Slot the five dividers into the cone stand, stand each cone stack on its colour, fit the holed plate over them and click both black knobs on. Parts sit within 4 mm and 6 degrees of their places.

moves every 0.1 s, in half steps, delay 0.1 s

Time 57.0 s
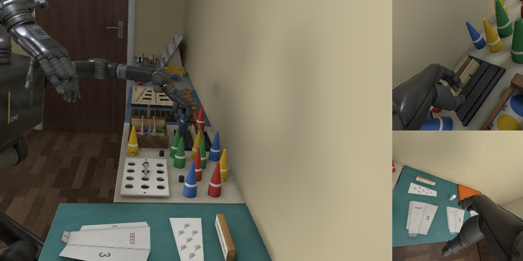C522 R429561439500600500595500468096t515488623i521606624m504606625r487607622l472604602e361561404 L503647636508600501402508520012t515467625i523440625m507440626r490460566l479461559e401604661

L547502483498460502500
L545500485498462500500
L539500485498466500500
L525500492498478500500
hold
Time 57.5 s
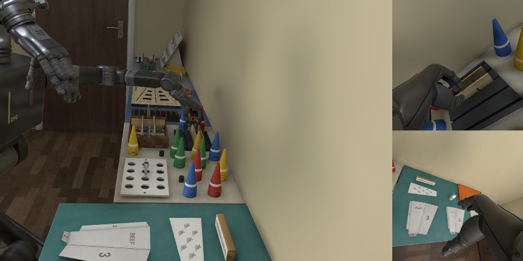C522 R429561439500600500595500468096t515488623i521606624m504606625r487607622l472604602e361562404 L513648632506600501401506490012t515467625i523440625m507440626r490460566l479461559e411608655

hold
hold
hold
hold
L496498500
hold
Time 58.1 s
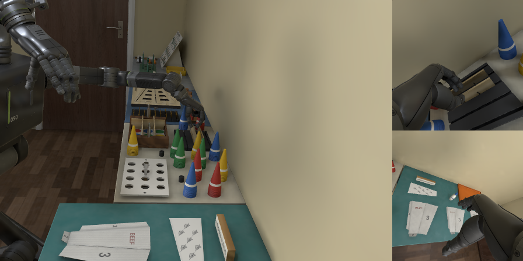C522 R429561439500600500595500468096t515488623i521606624m504606625r487607622l472604602e361562404 L514649632506600501401506486012t515467625i523440625m507440626r490460566l479461559e412608654

hold
hold
L502514500
L506530500
L504538500
L502530500
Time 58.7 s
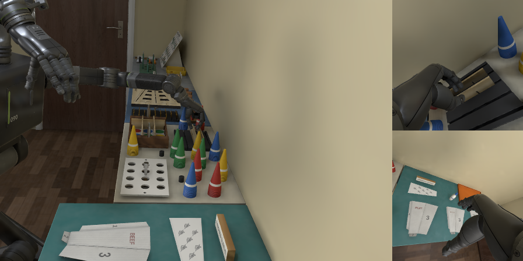C522 R429561439500600500595500468096t515488623i521606624m504606625r487607622l472604602e361562404 L515652632506600501401506487012t515467625i523440625m507440626r490460566l479461559e412610653

L498518500
Lm500499500
Lm500499500
Lt500496500i500501501m500503500
Lt500494500i500503501m500505500
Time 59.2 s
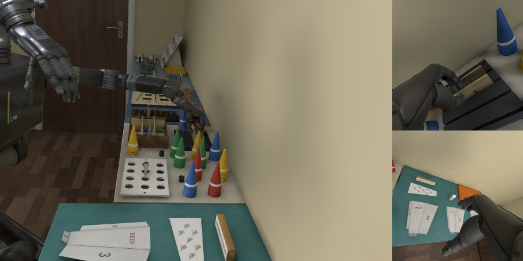C522 R429561439500600500595500468096t515488623i521606624m504606625r487607622l472604602e361562404 L515655632507600501401507486012t515467625i523440625m506440625r490460566l479461559e412611653

Li500504500
Lt500495500i500507500m500504501
Lt500499500i500506500m500502501
Li500506500m500499500
Lt501490497i499503498m500503498
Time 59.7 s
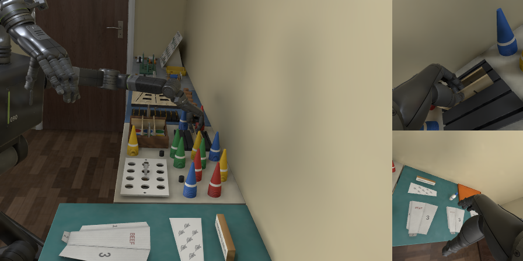C522 R429561439500600500595500468096t515488623i521606624m504606625r487607622l472604602e361562404 L515655632507600501401507487002t515463625i524446626m506446626r490460566l479461559e412611653

Lt502481493i498506496m499506496r500500497l500500498
Lt503475490i498508495m499509496l501500497
Li498509496r500500497
Lt503478491i498510496m500509496r500500497l501499497
Lm500510495r500500497
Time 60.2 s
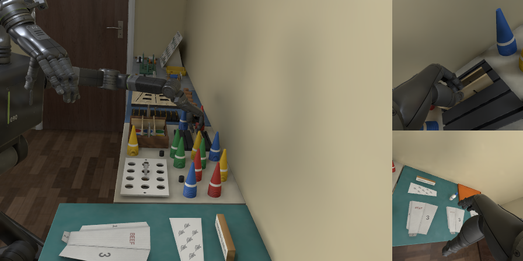C522 R429561439500600500595500468096t515488623i521606624m504606625r487607622l472604602e361562404 L515655632507600501401507487000t515460624i524446625m506446625r490460563l479461557e412611653

Lr500500497l500500498
Lr500500497l500500498
hold
Lr500499498l500499498
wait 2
L498482500r499499499l500499499
